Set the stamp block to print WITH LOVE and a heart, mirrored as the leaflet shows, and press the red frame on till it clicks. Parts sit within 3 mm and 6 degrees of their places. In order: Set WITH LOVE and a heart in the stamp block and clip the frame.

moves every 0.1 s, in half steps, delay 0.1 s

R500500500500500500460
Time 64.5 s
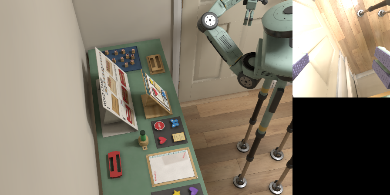C551 R637823657500600500475500403120e567785604

R488500498500498500460e490512500
R471502493500496500460e478528500
R441504487500494500460e457536482
R412504480500492500500
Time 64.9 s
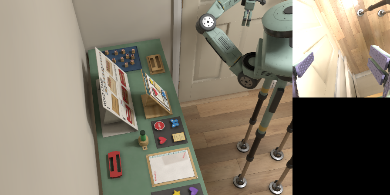C551 R631823655500600500477500403097e563789603

R389506473500488500500e434516427
R375508471500488500500e433512410
R371506470500488500500
R367506469498488502500
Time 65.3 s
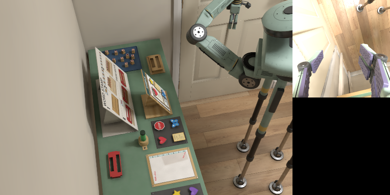C551 R606824649501600501486501401074e549794585

R371506470498488502500
R371506470498488502500e465516414
R369506471500488502500e476502410
R367508471500488502500e487488408
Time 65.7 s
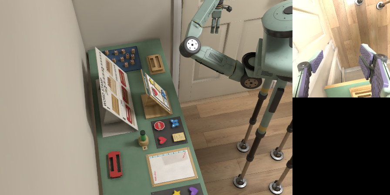C551 R579826643500600500494500400074e541797567

R367506469500488500500e488498421
R367506469500488500500e487512437
R367508469500488502500e497498440
R367508469500488502500e504488448
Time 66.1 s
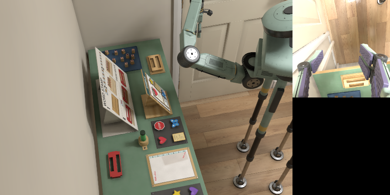C551 R551827636501600500503500400074e539798552

R367506469500488502500e501496462
R371506472500488502500
R373508472500488502500
R383506474500488502500
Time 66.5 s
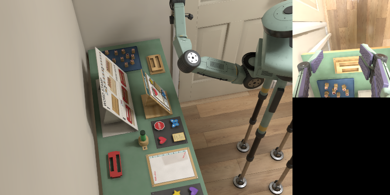C551 R524829629501600500511500401074e539799546

R402504478500490502500
R420504483500490502500
R439504489
R458502494
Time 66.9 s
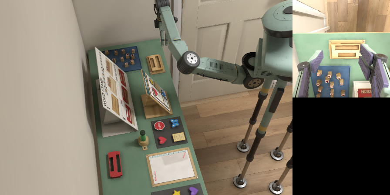C551 R506829625501600500518500402074e538800547

R478502498
R492500500500498502500
hold
hold
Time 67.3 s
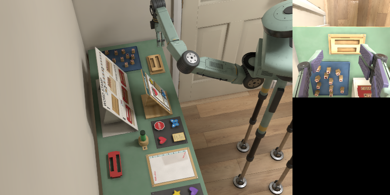C551 R503830624501600500519500402074e538800548

hold
hold
R500500498
hold
R501500496 B501500499
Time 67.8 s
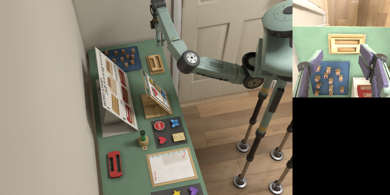C551 R503830624500600500519500402074e538800547

R503500494 B502499499
R503500493 B503499498
R502500490 B503498498
R502500488500498500500 B504498497
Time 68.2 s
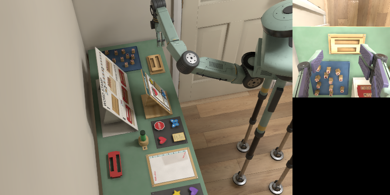C551 R503830624500600500518500402074e538800547

R503500486 B504498496
R503502484 B505498496
R504500480500498500500 B506497496
R504500478 B507497495
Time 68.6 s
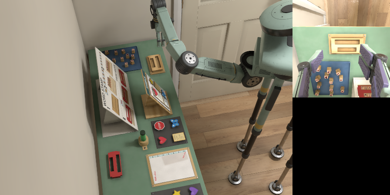C551 R503830624500600500518500402074e536800546

R506500479500498500500 B507497494
R507500475 B508497494
R507500473500498500500 B508496494
R505500472500496498500 B509496493
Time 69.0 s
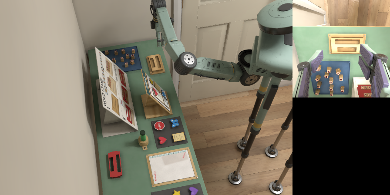C551 R503830624500600500518500402074e534800545

R508500469 B509496493
R508500467500496500500 B510495492
R509502465 B511495492
R509500465498496500500 B512495491
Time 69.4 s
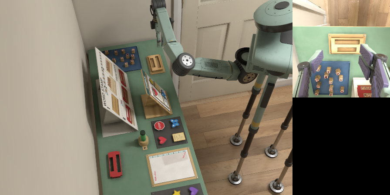C551 R504830624500600501518501402074e532801544

R507500463 B512495491
R509500461500496498500 B512494491
R510500459500496500500 B512494491
R510500457500496500500 B513494490
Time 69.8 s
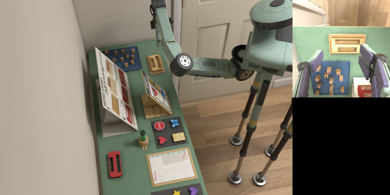C551 R503830624500600500519500402074e529801544

R510500457500496500500 B514494490
R510500457500496498500 B514494489
R510500455498496498500 B514493489
R511500453498496500500 B515493489
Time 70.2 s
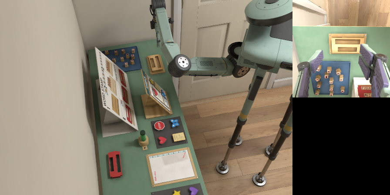C551 R503830625500600501518500402074e527802544

R511500451500494500500 B515493489
R511500451 B515493488
R514500450498496498500 B515493488
R513498452498496500500 B516493488
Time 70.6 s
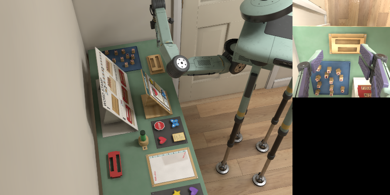C551 R503830624500600500518500402074e525804544

R511500451500494500500 B516493488
R512500449500494500500 B516493488
R514500448 B516493488
R512500445498496498500 B517492487
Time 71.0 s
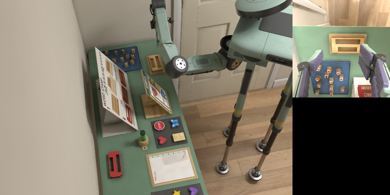C551 R503829625499600501518501402074e523805544

R512502447498494498500 B517492487
R514500448500494500500 B517492487
R514500448500496500500 B516493488
R512498445500496500500 B516493488
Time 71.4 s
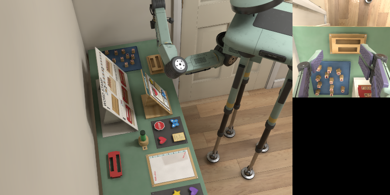C551 R503830625500600501518501402074e523807545

R512500449498494500500 B516492488
R512500447498494500500 B517492487
R514500450498496498500 B517492487
R512500447500496498500e534504458 B516493488
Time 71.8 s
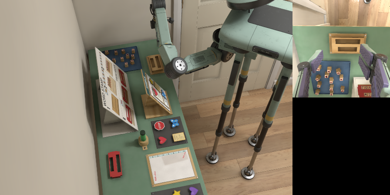C551 R503830625500600500518500402074e523810547

R512500447500494500500 B516493488
R514500450500494500500 B516493488
R514500450e538500460 B516492487
R511500451498496500500e540496461 B515493488
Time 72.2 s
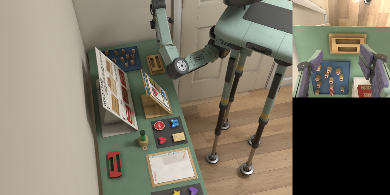C551 R503830625500600501518501402074e525811548

R511498451498494500500e540496463 B515493489
R511500453e539500465 B515493489
R510502455500496498500e541500465 B515493489
R512500456500494500500e541500467 B514494489
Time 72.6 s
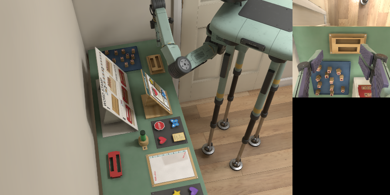C551 R503830625500600500518500402074e529811549

R510498455e540498469 B514494490
R510500455498496500500e540500469 B514494490
R510500459498496500500e540500471 B513494490
R509500461500496500500e537502474 B512494490
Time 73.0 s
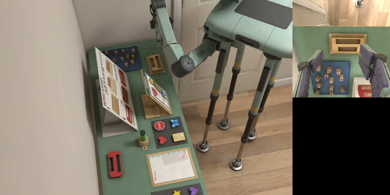C551 R503830625500600500518500402074e533811551

R509498461500496500500e540500473 B512494490
R509500463e537500476 B512495491
R509502465498496498500e537498478 B512495492
R508500467e534498480 B511495492
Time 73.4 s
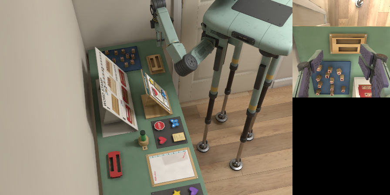C551 R503830625500600500518500402074e537811553

R508500467500496500500e536496482 B510495492
R507500471e534500482 B509496493
R507500471500498500500e531498485 B509496494
R505498472500498500500e527500487 B508496494
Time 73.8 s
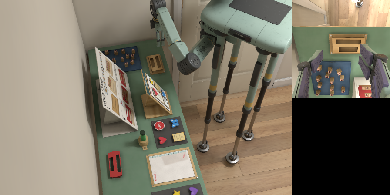C551 R503830625500600500518500402074e541811555

R504500476500496500500e525500488 B508496494
R506500479e522500490 B507497494
R506500479e524498490 B507497495
R505500483500498500500 B506498495
